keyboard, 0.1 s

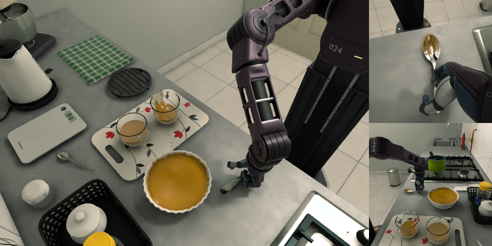R 126 619 335, -66 71 24, 71 69 -11, 23, tips 14 13 92, 14 61 91, 6 37 62, -8 34 55, -18 33 50. Camera 1539, -3 76 65, 100 4 0

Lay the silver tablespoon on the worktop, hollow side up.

> d1 r1 z11 index -1 2 -1
